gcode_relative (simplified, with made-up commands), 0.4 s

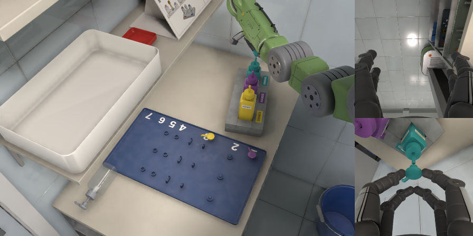R 476 -688 1047, -25 -34 -91, 81 -58 0, 26, tips 18 -21 147, 18 21 146, -18 6 146, -18 -7 146. L 468 359 1044, 0 0 -100, 0 -100 0, 126, tips 18 74 147, 18 -74 147, -18 -74 147, -18 74 147. Base. Camera 189 321 1873, 37 -52 -77, -86 -51 -7

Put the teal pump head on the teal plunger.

T1 G91 G1 X0.3 Y0.2 Z-13.1 A-0.2 B-0.1 C0.8 S11.0
T1 M100 (index) 0.0 0.0 -0.1
